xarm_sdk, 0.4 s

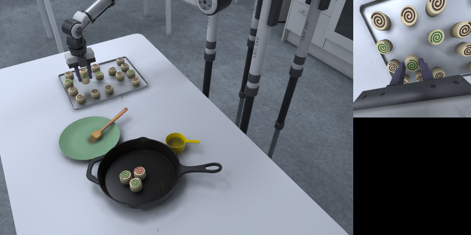R 719 -238 814, 0 1 -100, -100 2 0, 36. Base. Camera 921 905 1590, -37 -63 -68, -87 50 0
arm.set_servo_cartesian([719.3, -237.9, 813.7, -179.7, 0.3, -91.0])
arm.set_gripper_position(279)
base.move(0.0, 0.0, 0.0)

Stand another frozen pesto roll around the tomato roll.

arm.set_servo_cartesian([717.5, -145.8, 854.6, -180.1, 0.5, -85.1])
arm.set_gripper_position(278)
